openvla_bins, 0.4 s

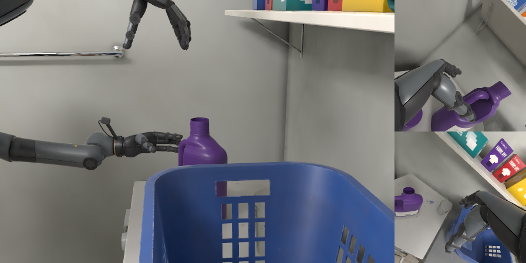R -87 -187 963, 1 97 26, 100 -3 8, 96, tips 17 -13 122, 29 106 124, 6 107 125, -18 107 121. L -92 39 1373, 79 17 -59, -61 22 -76, 96, tips 17 14 122, 29 -102 125, 6 -107 125, -18 -107 121. Camera 1428, -1 -97 -26

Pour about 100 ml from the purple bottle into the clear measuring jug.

128 128 128 128 128 128 255 128 128 128 128 128 128 128 128 128 128 128 128 141 140 118 127 128 126 255 128 128 128 128 128 128 128 128 128 128 128 128
